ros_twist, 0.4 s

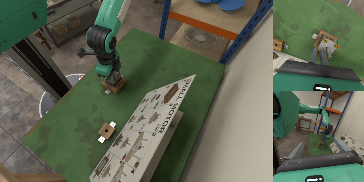R 323 -310 329, 14 99 -7, 90 -10 42, 110. L 510 72 100, 1 0 -100, -27 96 0, 13. Base. Camera 795 -177 617, -27 42 -87, 84 54 0

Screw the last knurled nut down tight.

right_twist: {linear: {x: 0.000, y: 0.000, z: 0.000}, angular: {x: 0.00, y: 0.00, z: 0.00}}
right_gripper: {position: 0.110}
left_twist: {linear: {x: 0.000, y: 0.001, z: 0.000}, angular: {x: 0.02, y: 0.02, z: -2.26}}
left_gripper: {position: 0.000}
cmd_vel: {linear: {x: 0.000, y: 0.000}, angular: {z: 0.000}}
